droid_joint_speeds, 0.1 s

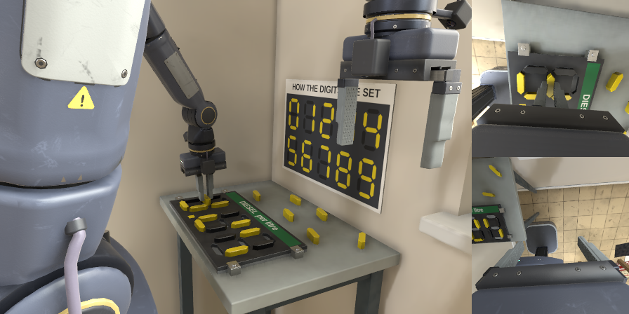R joints -24 14 -5 91 -18 83 22, 422 -170 277, 0 0 -100, 0 -100 0, 110. L joints -5 27 -33 113 -12 30 75, 405 366 34, 8 7 -99, 100 -3 8, 13. Torso joints 536. Base. Camera 102 -439 360, 42 87 -25, 90 -44 0

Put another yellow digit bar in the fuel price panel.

[0.00, 0.00, 0.00, 0.00, 0.00, 0.00, 0.00, 0.00, 0.04, 0.08, 0.02, 0.01, 0.03, -0.09, -0.01, 1.00, 0.000, 0.000, 0.000, 0.00]
